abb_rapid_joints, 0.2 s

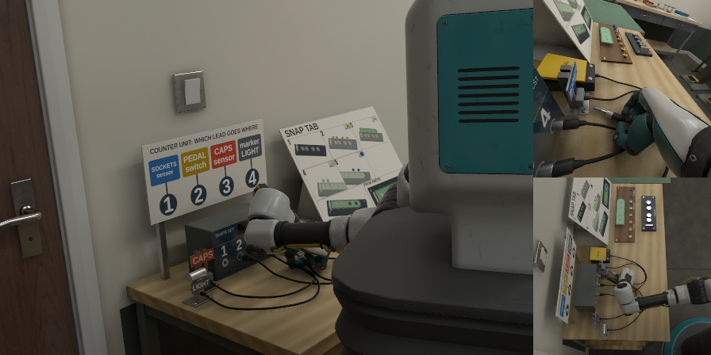R joints 21 18 60 -24 -92 139, 417 -524 -3, 25 -28 -93, -75 -66 0, 5, tips 18 33 106, 18 62 108, 7 43 74, -10 40 66, -22 39 59. Torso joints 399. Base. Camera -61 731 540, 39 -89 -24, -92 -39 -7
MoveAbsJ [20.6,18.3,60.4,-23.6,-92.4,139.3], vmax, fine, tool0;
g_MoveTo 4.8;
Set_thumb [18.3,32.6,105.7];
Set_index [17.9,61.7,108.3];
Set_middle [6.6,43.2,74.0];
Set_ring [-9.7,40.0,66.0];
Set_little [-21.7,39.4,59.4];
Set_torso [398.8];
Set_base [0.0,0.0,0.0];

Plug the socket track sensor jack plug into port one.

MoveAbsJ [20.5,18.3,59.9,-23.7,-92.2,139.3], vmax, fine, tool0;
g_MoveTo 0.5;
Set_thumb [17.3,36.6,106.8];
Set_index [18.9,55.7,108.3];
Set_middle [6.6,43.5,73.5];
Set_ring [-9.8,40.0,65.8];
Set_little [-21.4,39.5,58.9];
Set_base [0.1,0.0,0.0];
